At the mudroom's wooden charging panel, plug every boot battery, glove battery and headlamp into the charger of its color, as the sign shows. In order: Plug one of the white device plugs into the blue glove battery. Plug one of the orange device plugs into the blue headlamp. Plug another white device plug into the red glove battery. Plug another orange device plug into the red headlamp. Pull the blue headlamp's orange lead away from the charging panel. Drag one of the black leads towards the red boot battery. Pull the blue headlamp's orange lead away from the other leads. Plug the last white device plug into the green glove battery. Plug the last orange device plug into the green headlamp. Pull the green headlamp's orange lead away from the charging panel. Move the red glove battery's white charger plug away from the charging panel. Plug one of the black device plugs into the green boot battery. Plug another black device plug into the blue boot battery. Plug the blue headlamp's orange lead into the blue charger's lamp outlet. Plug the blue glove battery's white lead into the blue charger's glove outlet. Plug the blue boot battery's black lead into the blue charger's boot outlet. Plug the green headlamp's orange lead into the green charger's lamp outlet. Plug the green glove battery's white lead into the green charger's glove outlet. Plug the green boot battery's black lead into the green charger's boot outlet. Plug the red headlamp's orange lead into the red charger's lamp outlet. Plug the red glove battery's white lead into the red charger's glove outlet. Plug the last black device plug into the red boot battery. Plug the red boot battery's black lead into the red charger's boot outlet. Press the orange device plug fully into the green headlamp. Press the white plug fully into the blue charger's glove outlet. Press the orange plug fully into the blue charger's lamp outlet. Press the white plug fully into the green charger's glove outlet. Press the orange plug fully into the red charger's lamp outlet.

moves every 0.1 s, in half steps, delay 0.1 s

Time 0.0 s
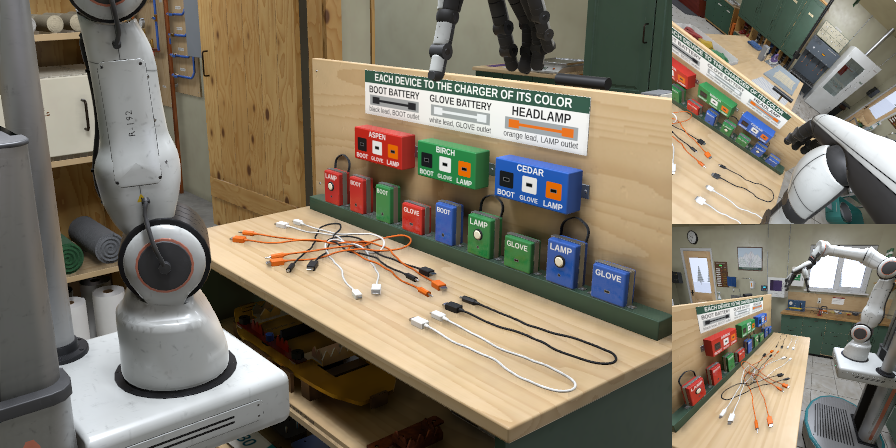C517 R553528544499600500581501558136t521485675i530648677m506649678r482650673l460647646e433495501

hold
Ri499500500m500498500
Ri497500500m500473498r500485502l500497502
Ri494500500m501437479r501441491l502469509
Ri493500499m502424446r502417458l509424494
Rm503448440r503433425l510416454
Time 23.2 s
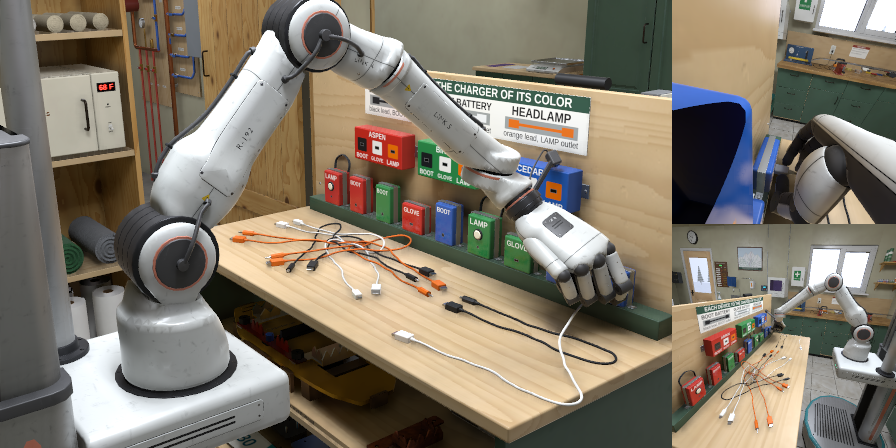C517 R609628557539590517546497411006t524547654i525587657m509561603r486557590l469556582e490514531

R492494494m500501502r500500502
R487490491
R480482487
R472474484t501497500i500502499
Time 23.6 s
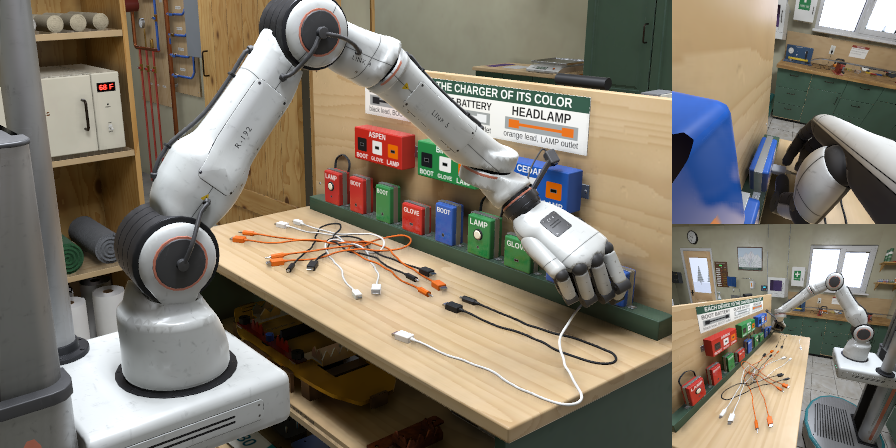C517 R608627556540590517546497411007t524547654i525587657m509562605r486557594l469555585e488512530

R459468479500502500500t500491500i499508499
R445466482499508502500t499486502i498513499
R428474507501518503500t496484509i497516509
R415486537502526501500t496486516i497516519
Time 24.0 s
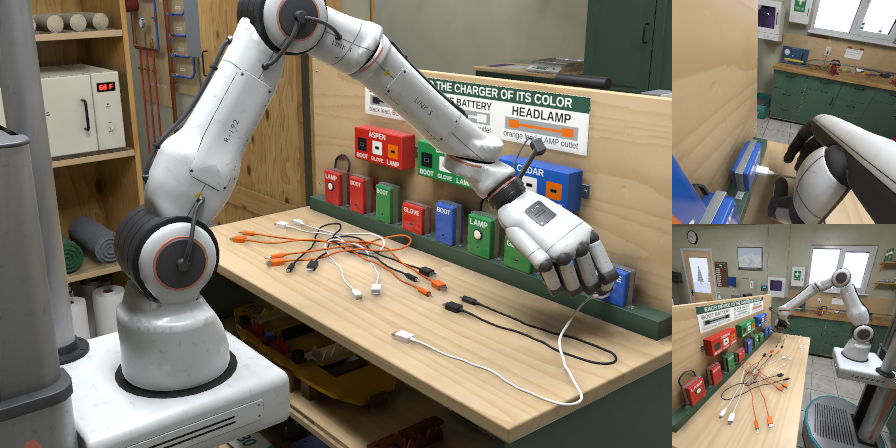C517 R598620553540590516542497410024t524535656i524598657m509562605r486557594l470555585e479506527

R413498554500530500500t499488518i499507516
R414502560499530502500i500504508
R414504563501530503500
R414504563502530501500t500497501i500502501
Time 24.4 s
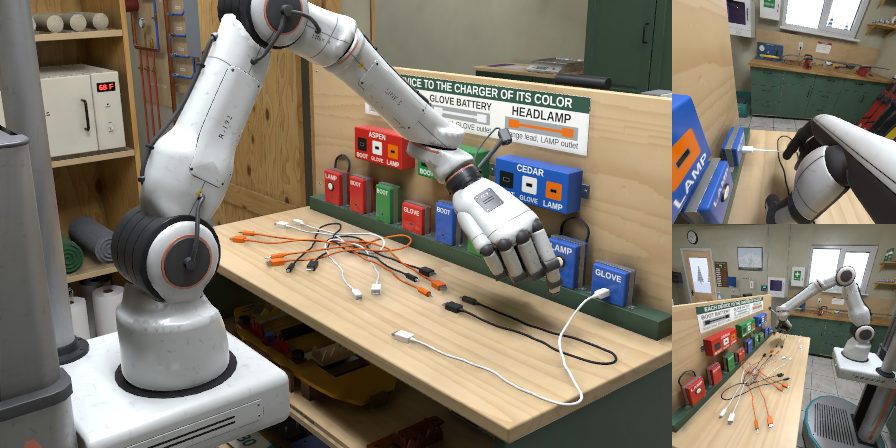C517 R580619564544590507522497402045t522520675i521611676m509562605r486557594l470555585e475507535

R414504560502530501500t500500499
R415504561501530503500t500500499
R414504563502530504500
R414504563503530502500
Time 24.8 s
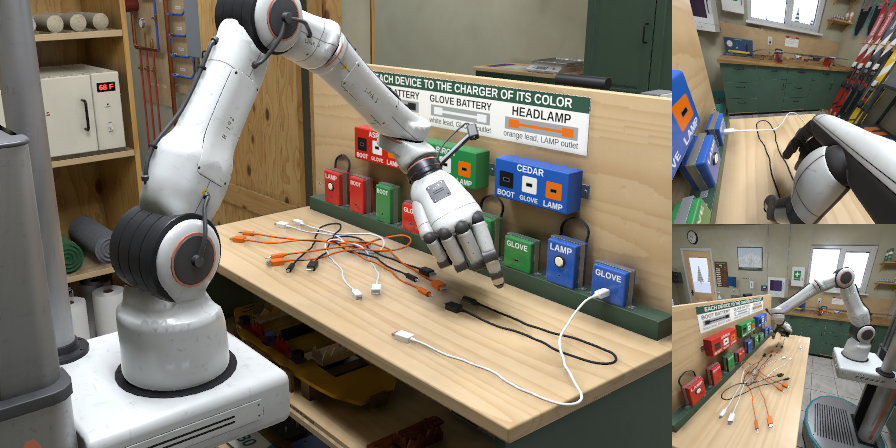C517 R561620577544590497499498400045t522520675i521612676m509562605r486557594l470555585e473511544

R414504560502530501500
R414504560502530501500
R414504563502530501500
R415502561502528501500
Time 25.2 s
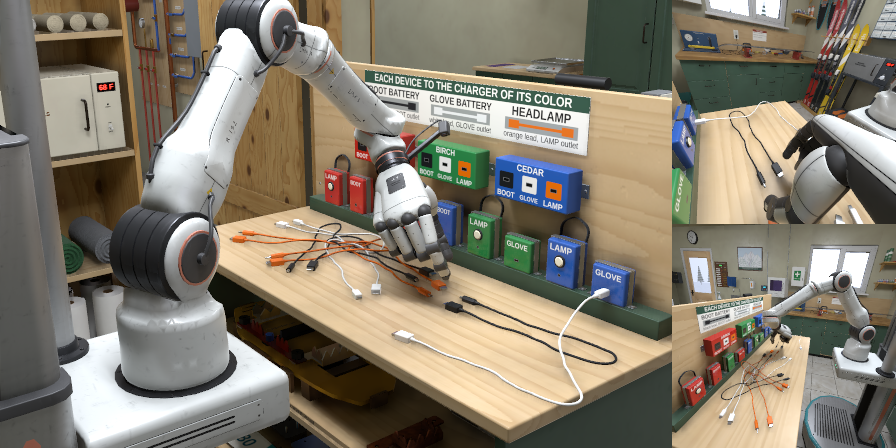C517 R543620590544589488477499403045t522520675i521612676m509562605r486557594l470555585e471516554

R416504559503528502500
R422502556503528502500
R432502548502526501500
R445502538502520501500
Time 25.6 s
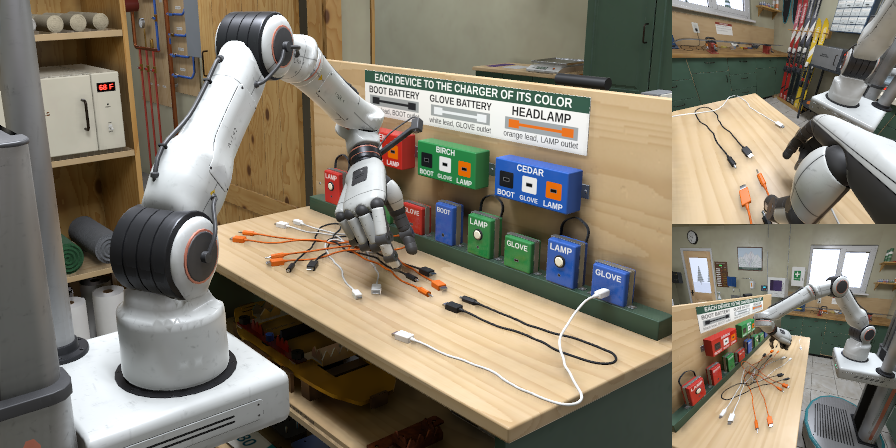C517 R526621602540589480457499410045t522520675i521612676m509562605r486557594l470555585e469523562

R468502522
hold
R498500499
hold
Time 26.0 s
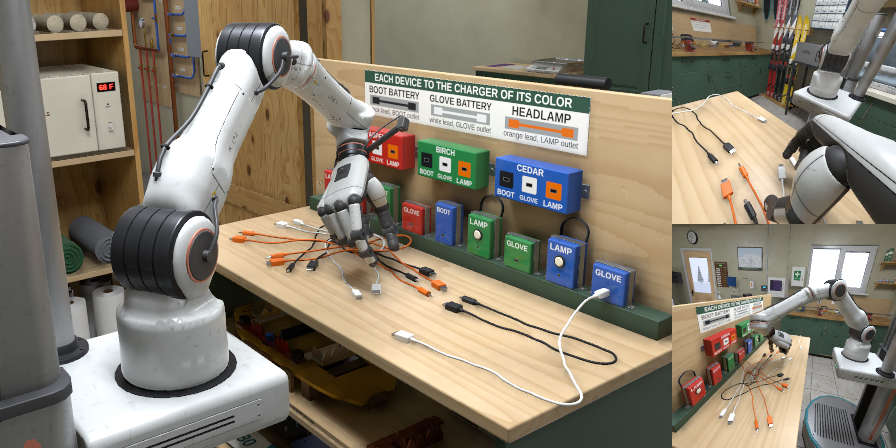C517 R520621606539589478451500413045t522520675i521612676m509562605r486557594l470555585e469525564

hold
R511502488499498502500
R524508475495496504500
R535512463492492504500
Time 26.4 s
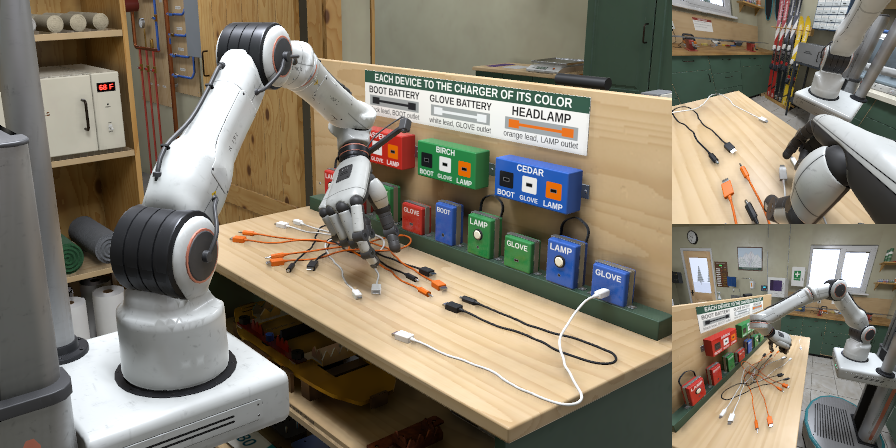C517 R523622604538590477453498412045t522520675i521612676m509562605r486557594l470555585e470525564

R541512457491490503500
R546514454489488505500
R551518450487488505500
R542522456488490504500
